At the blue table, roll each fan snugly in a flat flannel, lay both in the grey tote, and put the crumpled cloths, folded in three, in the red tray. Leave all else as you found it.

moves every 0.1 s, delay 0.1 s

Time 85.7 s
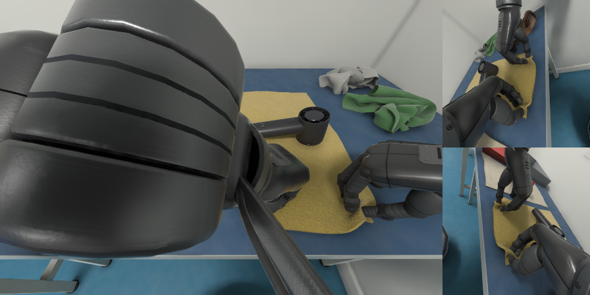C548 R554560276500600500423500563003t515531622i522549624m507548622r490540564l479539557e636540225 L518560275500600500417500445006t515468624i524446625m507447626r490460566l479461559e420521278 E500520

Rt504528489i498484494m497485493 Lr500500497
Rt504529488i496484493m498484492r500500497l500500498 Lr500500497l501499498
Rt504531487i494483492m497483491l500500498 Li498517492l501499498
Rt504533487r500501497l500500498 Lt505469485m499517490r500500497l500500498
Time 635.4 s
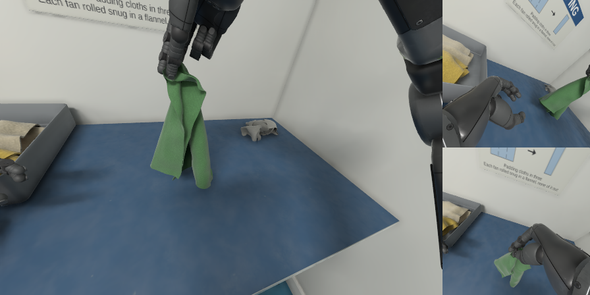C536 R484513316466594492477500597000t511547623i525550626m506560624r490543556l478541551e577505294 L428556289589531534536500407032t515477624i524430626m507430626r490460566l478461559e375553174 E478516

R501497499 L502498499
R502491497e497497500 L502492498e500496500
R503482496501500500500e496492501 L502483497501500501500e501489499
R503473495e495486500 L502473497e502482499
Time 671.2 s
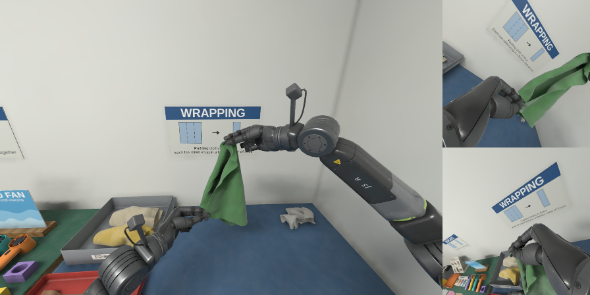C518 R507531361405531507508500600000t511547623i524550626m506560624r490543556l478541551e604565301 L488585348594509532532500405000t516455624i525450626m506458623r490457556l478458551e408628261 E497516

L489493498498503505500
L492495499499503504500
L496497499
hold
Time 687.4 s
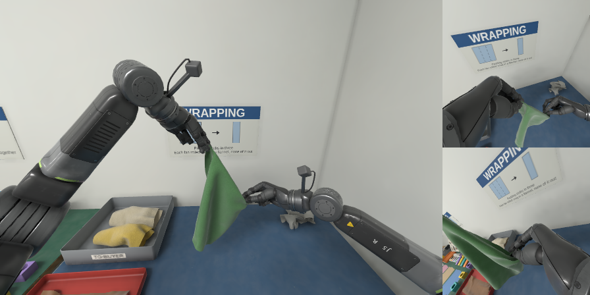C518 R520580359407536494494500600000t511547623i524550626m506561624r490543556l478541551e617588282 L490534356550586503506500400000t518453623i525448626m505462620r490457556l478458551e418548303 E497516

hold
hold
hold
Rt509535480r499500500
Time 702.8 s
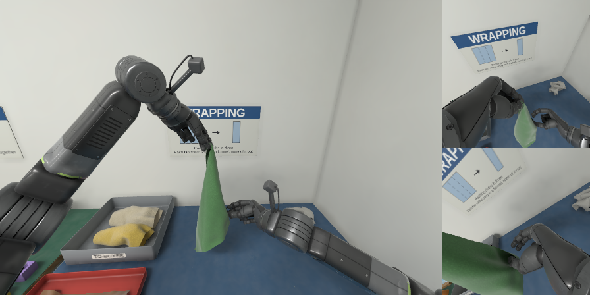C518 R508592360412538528537521590020t515529624i523564625m506564625r490540567l479539560e606597289 L490533356550586503507500400000t518453623i525448626m505462620r490457556l478458551e419547303 E497516

R509493495 L499499503500508498500
R511492494 L499499504500511497500
R512492494 L499499504500512497500
R512492495 L499499504500512498500
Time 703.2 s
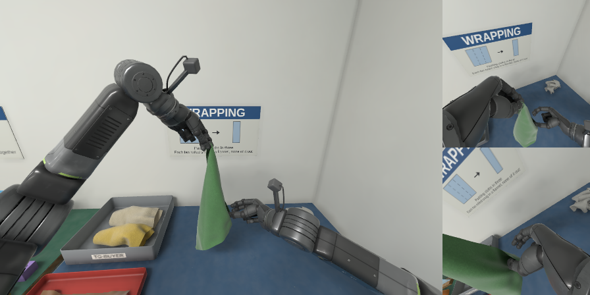C518 R511591358412538528538521590031t515524624i523570625m506570625r490540567l479539560e609595288 L490533357552585498497500400000t517452623i525448626m505462620r490457556l478458551e419549303 E497516

R511493496 L500499504501512498500
R511494496500499500500 L500500504500513498500
R510496497 L500500505500513497500
R508497498 L499499505500513497500
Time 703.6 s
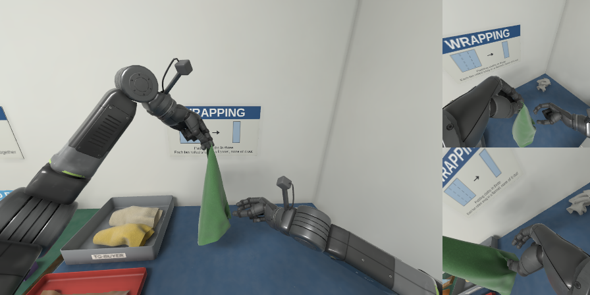C518 R516588357412538528537521590031t515524624i523570625m506570625r490540567l479539560e613593285 L491533359553584489480500402000t517452623i525448626m505462620r490457556l478458551e420551304 E497516

R507499499501498500500 L500499504500512498500
R507499500502497500500 L500499504500512498500
R507500500503495501500 L500499504499512498500
R507500501504494501500 L500499504499513498500
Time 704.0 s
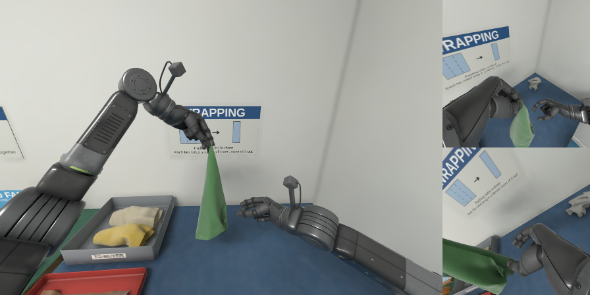C518 R519588357411538526535520592031t515524624i523570625m506570625r490540567l479539560e616592282 L491533361553582480464500407000t517452623i525448626m505462620r490457556l478458551e423551305 E497516

R506500501505492502500 L500498504499513498500
R506500501506490502500 L500498504500513498500
R506501501507489502500 L501499505500512499500
R505502502508488502500 L501499505500512499500
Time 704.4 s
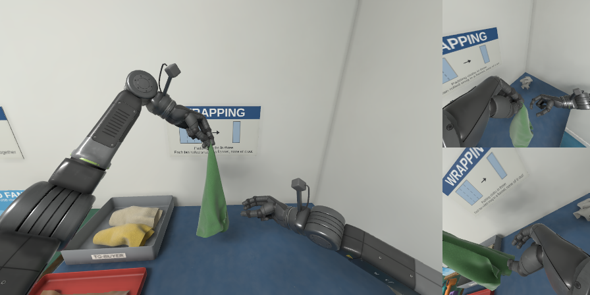C518 R522588357408534519525515596031t515524624i523570625m506570625r490540567l479539560e619590278 L491533362551581470449500414000t517452623i525448626m505462620r490457556l478458551e428548305 E497516

R504502503508487503500 L501499504499512499500
R504502504508487503500 L501499504499512499500
R503502504507489502500 L500499503499510499500
R502501503506491502500e501494502 L500499501500508499500
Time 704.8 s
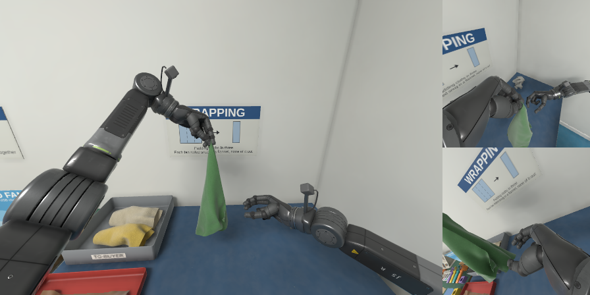C518 R523589358405530506508506600031t515524624i523570625m506570625r490540567l479539560e622587276 L491533364546580461436500423000t517451622i525448626m505462620r490457556l478458551e436541305 E497516

R500500500504495501500
R499499499 L499499499500502500500
hold
hold
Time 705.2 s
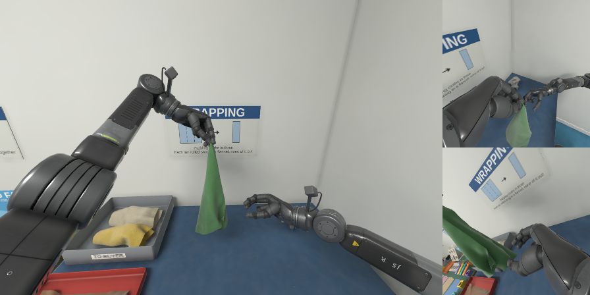C518 R524590359404528500500500600031t515524624i523570625m506570625r490540567l479539560e622585277 L492533365544579457430500428000t517451622i525448626m505462620r490457556l478458551e442534303 E497516

hold
hold
hold
hold
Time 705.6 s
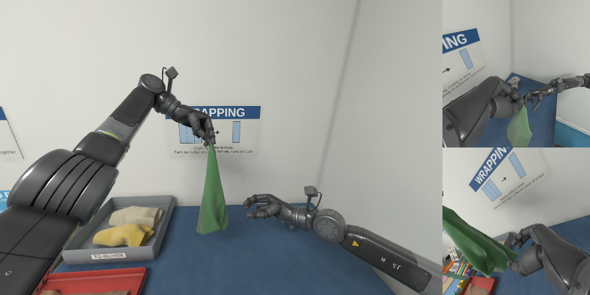C518 R524590359404528500500500600031t515524624i523570625m506570625r490540567l479539560e622585277 L492533365544579457430500428000t517451622i525448626m505462620r490457556l478458551e444533303 E497516

L498499497
hold
L497499497
hold
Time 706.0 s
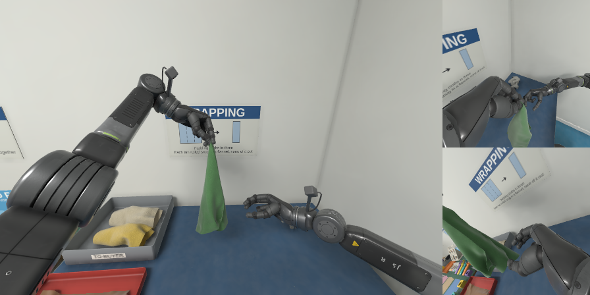C518 R524590359404528500500500600031t515524624i523570625m506570625r490540567l479539560e622585277 L492533365544579457430500428000t517451622i525448626m505462620r490457556l478458551e443533303 E497516

hold
hold
hold
hold
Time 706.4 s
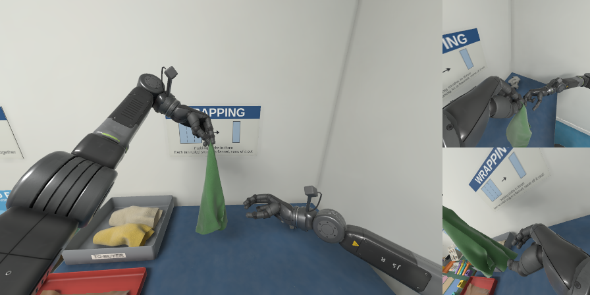C518 R524590359404528500500500600031t515524624i523570625m506570625r490540567l479539560e622585277 L491533365544579457430500428000t517451622i525448626m505462620r490457556l478458551e443534303 E497516

hold
hold
hold
hold
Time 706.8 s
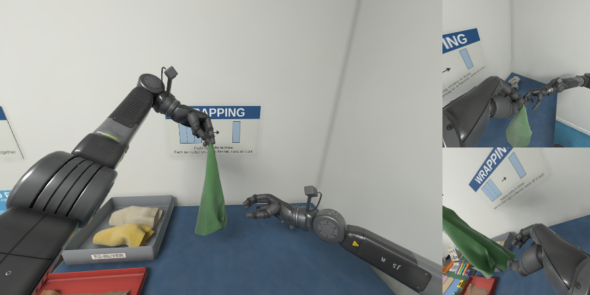C518 R524590359404528500500500600031t515524624i523570625m506570625r490540567l479539560e622585277 L491533365544579457430500428000t517451622i525448626m505462620r490457556l478458551e443534303 E497516

hold
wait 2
Re501491502
Re503483503
Re504478503
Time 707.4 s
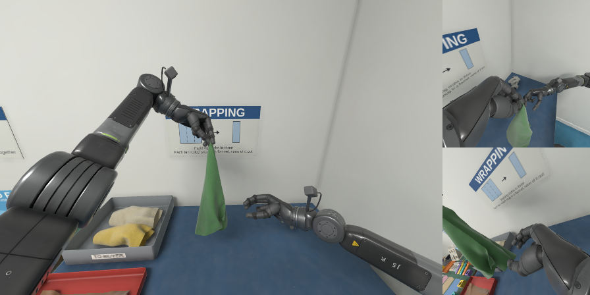C518 R524590359404528500500500600031t515524624i523570625m506570625r490540567l479539560e623584277 L491533365544579457430500428000t517451622i525448626m505462620r490457556l478458551e443534303 E497516

Re503479503
Re502479503
Re501480504
Re500483504
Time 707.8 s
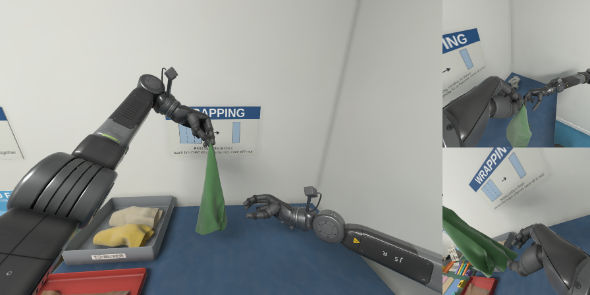C518 R524590359404528500500500600031t515524624i523570625m506570625r490540567l479539560e624576278 L491533365544579457430500428000t517451622i525448626m505462620r490457556l478458551e442534303 E497516

Re500485503
Re500487502 L499499497
Re499488503
Re499489503
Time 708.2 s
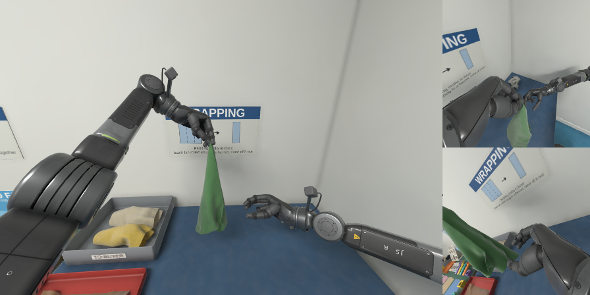C518 R524590359404528500500500600031t515524624i523570625m506570625r490540567l479539560e624570279 L491533365544579457430500428000t517451622i525448626m505462620r490457556l478458551e442535303 E497516

hold
Re499493502
R496498498500501500500t500499500i500501500m500501500
R492498495500504500500
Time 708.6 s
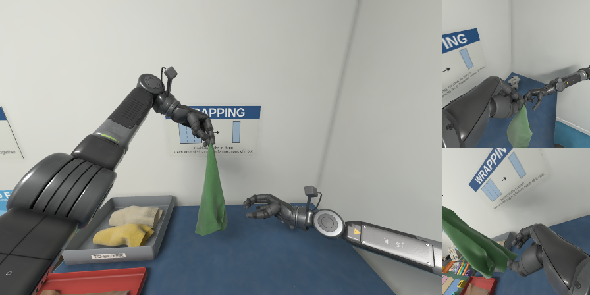C518 R524590359404528500500500600032t515524624i523570625m506570625r490540567l479539560e624566279 L491533365544579457430500428000t517451622i525448626m505462620r490457556l478458551e442535303 E497516

R489497491500508500500
R486495488499513500500t500499500e485446511
R486495487499517499500 L498499498
R485498486499518498500r500500499
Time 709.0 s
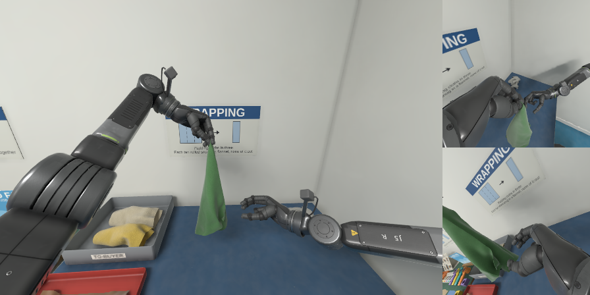C518 R520589357405527512512501599033t515523624i523571625m506571625r490540567l479539560e621552282 L491533365544579457430500428000t517451622i525448626m505462620r490457556l478458551e442535303 E497516

R485499487499517498500
R484499488499515499500
R484499490499513499500
R484499492499510500500
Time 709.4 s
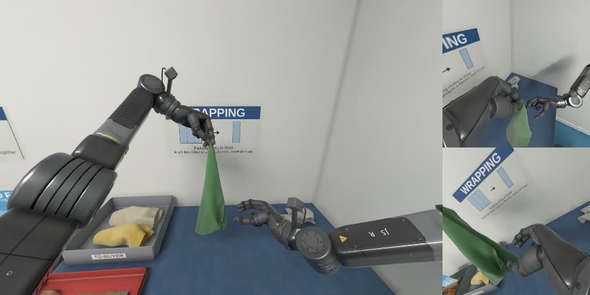C518 R515589353410529532534501594034t515522624i523571625m506571625r490540566l479539560e612538288 L491533365544579457430500428000t517451622i525448626m505462620r490457556l478458551e442535303 E497516

R486499494499507500500
R487499496
R489499497
R490500499
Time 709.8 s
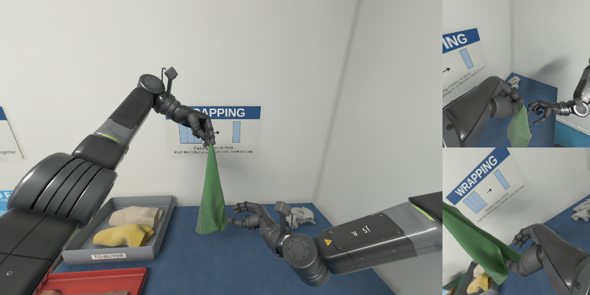C518 R510589352413530539542502591034t515522624i523571625m506571625r490540566l479539560e604534293 L491533365544579457430500428000t517451622i525448626m505462620r490457556l478458551e442534303 E497516

R491501500
R491501501
R491501502
R492502503
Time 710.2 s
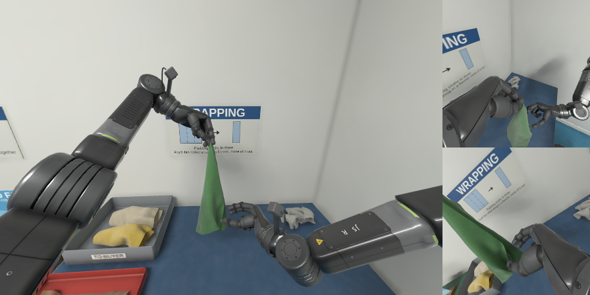C518 R507589352413530539542502591034t515522624i523571625m506571625r490540566l479539560e601534296 L491533365544579457430500428000t517451622i525448626m505462620r490457556l478458551e442535303 E497516

R493502504
R495502504
R497501503
R498500501
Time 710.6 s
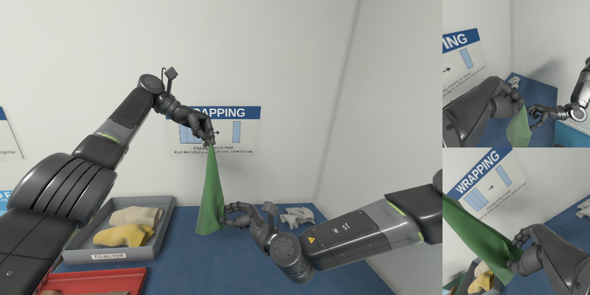C518 R505591354413530539542502591034t515522624i523571625m506571625r490540566l479539560e598535298 L491533365544579457430500428000t517451622i525448626m505462620r490457556l478458551e442535303 E497516

hold
hold
hold
hold
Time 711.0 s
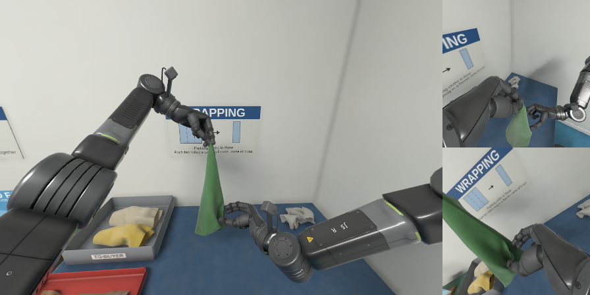C518 R505591354413530539542502591034t515522624i523571625m506571625r490540566l479539560e598535298 L491533365544579457430500428000t517451622i525448626m505462620r490457556l478458551e442535303 E497516

hold
R500499499
hold
hold
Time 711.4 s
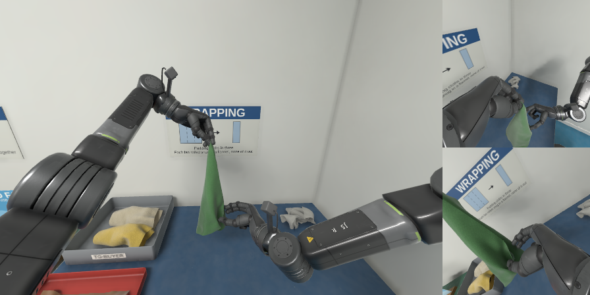C518 R505591354413530539542502591034t515522624i523571625m506571625r490540566l479539560e598535298 L491533365544579457430500428000t517451622i525448626m505462620r490457556l478458551e442535303 E497516

hold
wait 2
Rt500501500m500499500
R499499499t500505500i500495500m500495500
Ri500491500
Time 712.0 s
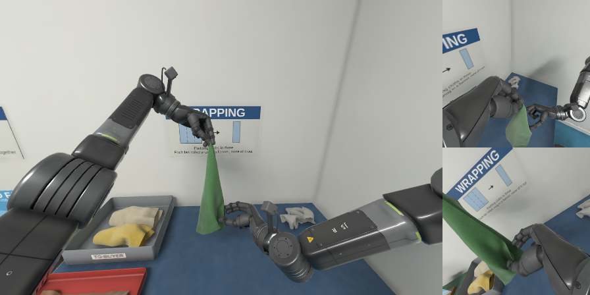C518 R505591354413530539542502591033t515523624i523571625m506571625r490540566l479539560e598535298 L491533365544579457430500428000t517451622i525448626m505462620r490457556l478458551e442535303 E497516

R498499500t500505500i500496500m500495500
R497499500t500504500i500495500m500495500
R496499500t500504500
R496499500t501506498i500496499m500497498l500500499
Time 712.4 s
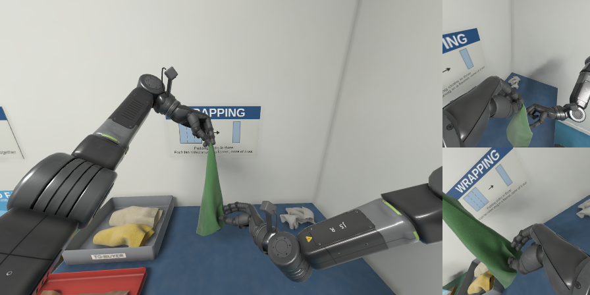C518 R504591355413530539542502591020t515529624i523564625m506564625r490540566l479539560e598535298 L491533365544579457430500428000t517451622i525448626m505462620r490457556l478458551e442535303 E497516

Rt502521493i499490497m499490496r500500498l501500498
R498499499t503529488i498486495m499486494r500500497l501500497
Rt502520492i498490496m499490496r500500497
Rt501508497i499494498m500496499r500500497l501500497
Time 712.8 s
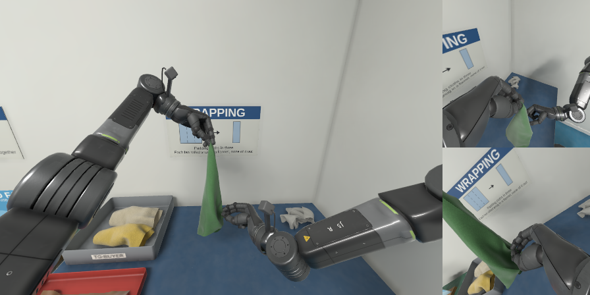C518 R504591355413530539542502591000t516546619i523556623m506554622r490540564l479539558e597535299 L491533365544579457430500428000t517451622i525448626m505462620r490457556l478458551e442535303 E497516

Rt500502500i500496499m500499500r500500497
Rt500499501i500497500m501500501r500500497l501500498
Rt500496502i500498500m500501501r500500497l500500498
Rt499495502i500499500l500500498
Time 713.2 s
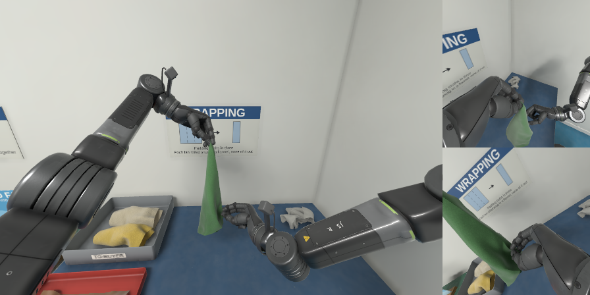C518 R503591355413530539542502591000t516545620i523556624m506555623r490540560l480539555e597535299 L491533365544579457430500428000t517451622i525448626m505462620r490457556l478458551e442535303 E497516

Rt499495502m500501501r500501498l500501498
Rt499496502i500501501r499502500l500501500
Rt500496501m501502501l500501501
Rt500497501r500501502l500500502
Rm500500501r500500503l500500502
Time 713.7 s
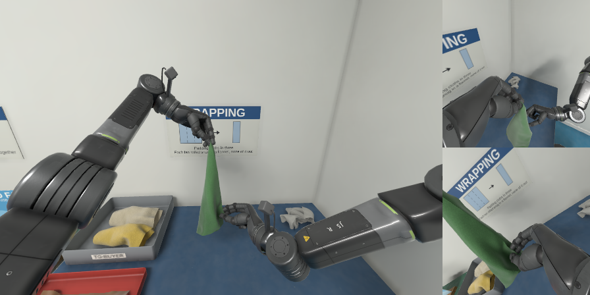C518 R503591355413530539542502591004t515538623i523557625m506557624r490541559l479540554e597535299 L491533365544579457430500428000t517451622i525448626m505462620r490457556l478458551e442535303 E497516

Rl500499502
Rr500499503l500499502
Rt500495501i500505500m500505500r500500502l500500502
Rr500500502l500500502
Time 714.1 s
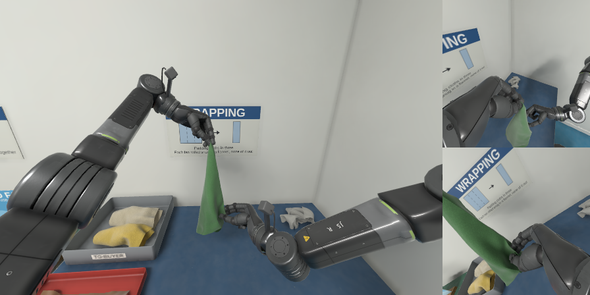C518 R503591355413530539542502591006t515536624i523557625m506557625r490540563l478539556e597535299 L491533365544579457430500428000t517451622i525448626m505462620r490457556l478458551e442535303 E497516

Rr500500502
Rr500500502l501500502
Rr500500502
hold
hold
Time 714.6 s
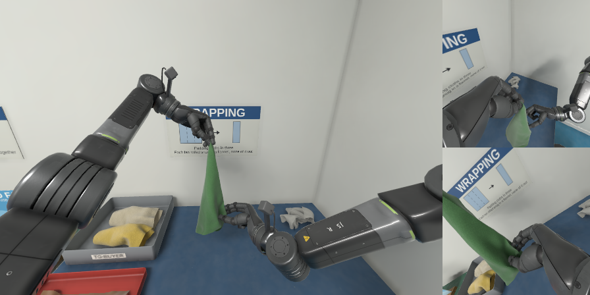C518 R503591355413530539542502591015t515532625i523562625m506562625r490541566l479539559e597535299 L491533365544579457430500428000t517451622i525448626m505462620r490457556l478458551e442535303 E497516

hold
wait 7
R499499500
R499500501
hold
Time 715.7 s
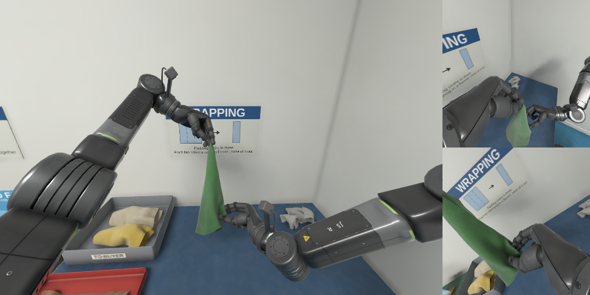C518 R503591355413530539542502591015t515531625i523562625m506562625r490541566l479539559e597535299 L491533365544579457430500428000t517451622i525448626m505462620r490457556l478458551e442535303 E497516

R499500500
R499499499
hold
Rt500505500i500497500m500496500
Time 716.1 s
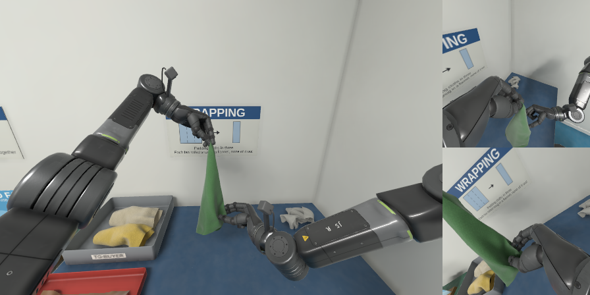C518 R503591356413530539542502591015t515531625i523562625m506562625r490541566l479539559e596536299 L491533365544579457430500428000t517451622i525448626m505462620r490457556l478458551e442535303 E497516

Rt500506500i500496500m500495500
Rt500506500i500496500m500495500
Rt500506500i500495500m500495500
Rt500505500i500495500m500495500
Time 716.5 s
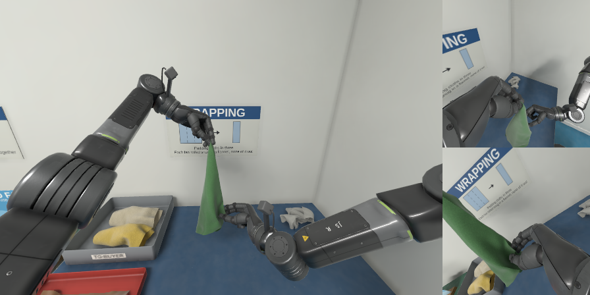C518 R503591356413530539542502591005t515537625i523558625m506557625r490541566l479539559e596536299 L491533365544579457430500428000t517451622i525448626m505462620r490457556l478458551e442535303 E497516

Rt500505500i500495500m500495500
Rt500507500i500495500m500495500
Rt500507499i500494499m500494499
Rt500504499i500493499m500492499
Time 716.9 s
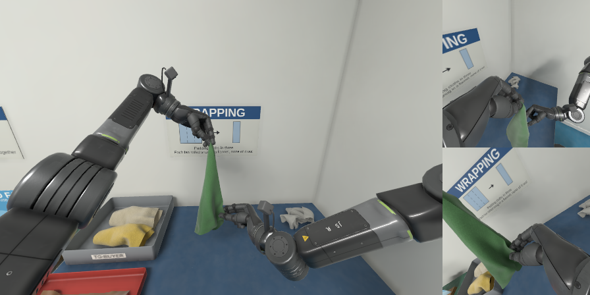C518 R503591356413530539542502591000t515540626i524554626m507554627r490541566l479539559e596536299 L491533365544579457430500428000t517451622i525448626m505462620r490457556l478458551e442535303 E497516

Rt500511497i499496499m499494497
Rt501527491i497490496m498488493r500500498l500500499
Rt504542481i495484492m497482488r500500497l500500497
Rt505547475i494480490m498477485
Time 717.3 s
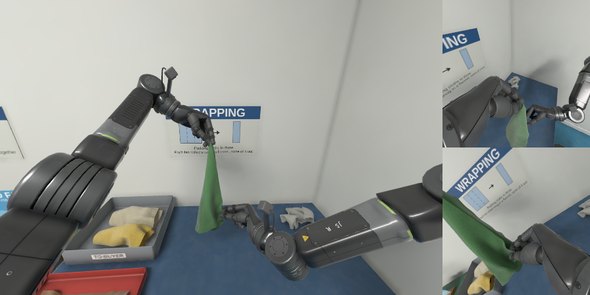C518 R503591356413530539542502591000t516542626i524551626m506553627r490541565l479540559e596536299 L491533365544579457430500428000t517451622i525448626m505462620r490457556l478458551e442535303 E497516

Rm498479487r500500497
Ri497479490r500500497l501501498
Rl501501498
Rm498484490r500500497l501501498
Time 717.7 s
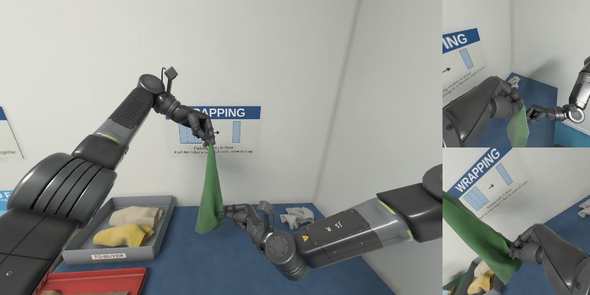C518 R503591356413530539542502591000t518544625i524552626m506547624r490541561l479540555e596536299 L491533365544579457430500428000t517451622i525448626m505462620r490457556l478458551e442535303 E497516

Rt503542476l500500498
Rr500501497l500500498
Rl500500498
Rr500501498l500501498
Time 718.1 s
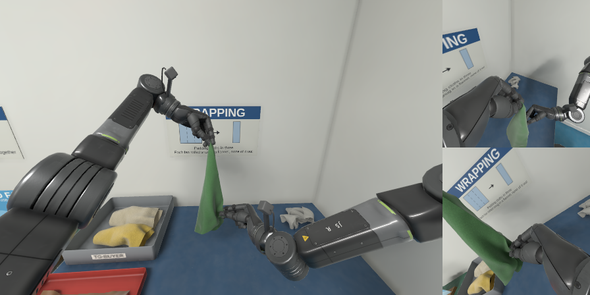C518 R503591356413530539542502591000t518544625i524553626m506545623r490541558l479541553e596536299 L491533365544579457430500428000t517451622i525448626m505462620r490457556l478458551e442535303 E497516

Rr499501498
hold
Rr499501499
Rm499489492
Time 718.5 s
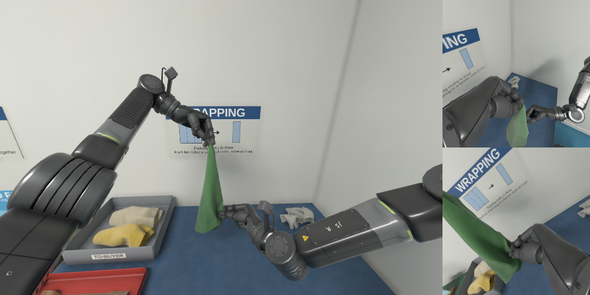C518 R503591356413530539542502591000t519544625i524553626m506544622r490542556l478541551e596536299 L491533365544579457430500428000t517451622i525448626m505462620r490457556l478458551e442535303 E497516

hold
hold
R504496499500499499500 L498499497500497500500
R508494499499497497500 L496500496501494500500
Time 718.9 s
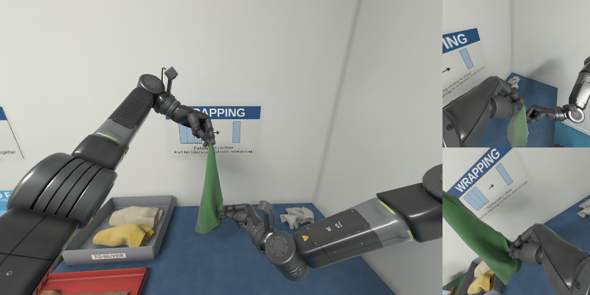C518 R503591356413530539542502591000t518544625i524553626m505543622r490542556l478542551e596536299 L491533365544579457430500428000t517451622i525448626m505462620r490457556l478458551e442535303 E497516

R514490499499496495500 L492502493501490501500
R517488498498495494500 L490503491502488501500
R518485498498494493500 L489504490502487502500
R518485499498493492500 L489505490502487502500
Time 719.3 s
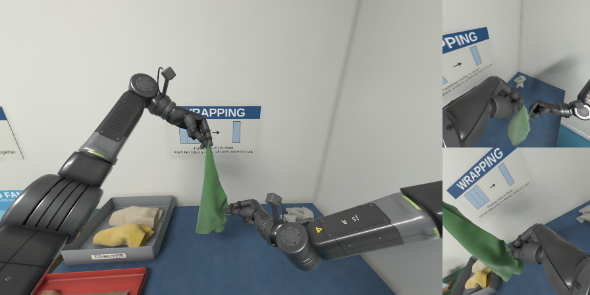C518 R509588355413536534537501593000t518545625i524553626m505544622r490542556l478542551e601532294 L489534363548580465441500419000t517451622i525448626m505462620r490457556l478458551e432545305 E497516

R516485500498493491500 L489506490501487503500
R514485501498493490500 L488507491501487503500
R512484501498494490500e500478482 L487507491501487504500
R509486501499495492500e502485486 L487506492502488504500
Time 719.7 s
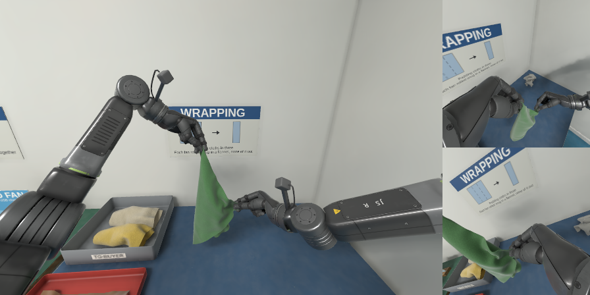C518 R515583356415547525528500596000t518545625i524553627m505544622r490542556l478542551e605523286 L485537360550583475456500410000t517451622i526447626m505463619r490457556l478458551e422553305 E497516

L491504494501492503500
hold
hold
R500499500 L500499499500500500500
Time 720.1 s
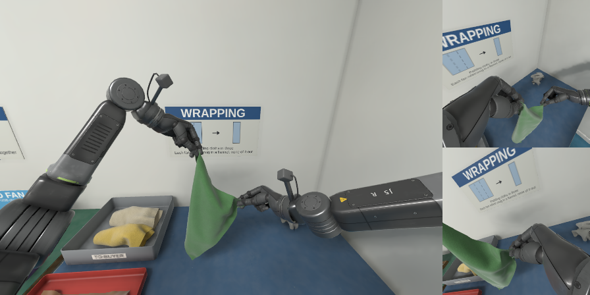C518 R517581356417551521525499597000t518545625i524554627m505544622r490542556l478542551e606520282 L482539359549585481464499407000t517451622i526447626m505463619r490457556l478458551e417556303 E497516

hold
hold
hold
hold
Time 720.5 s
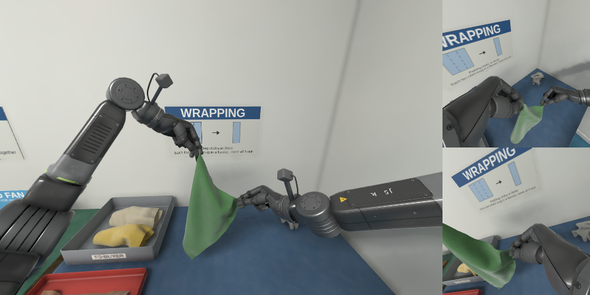C518 R517581356417551521525499597000t518545625i524554627m505544622r490542556l478542551e606520282 L482539359549585481464500407000t517451622i526447626m505463619r490457556l478458551e417556303 E497516

hold
hold
hold
hold
